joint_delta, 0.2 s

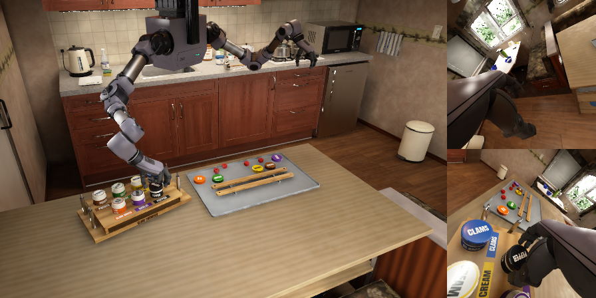R joints 11 59 64 94 -77 -78, 415 -613 940, 0 0 -100, 64 77 0, 61, tips 15 9 124, 24 84 125, 5 85 125, -11 41 63, -27 38 58. L joints 35 44 109 45 -101 14, 539 459 1214, 0 0 -100, -100 -1 0, 66, tips 15 -6 125, 24 -88 125, 5 -87 126, -11 -40 66, -27 -38 59. Torso joints 789. Base. Camera 1246 -1312 1673, -51 71 -48, 81 59 1

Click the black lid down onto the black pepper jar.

R501500499500499500499t500501500i500500500m500500500r500500502l500500502 L500499500500499500500t500500500i500499500m500500499r500500499l500500500
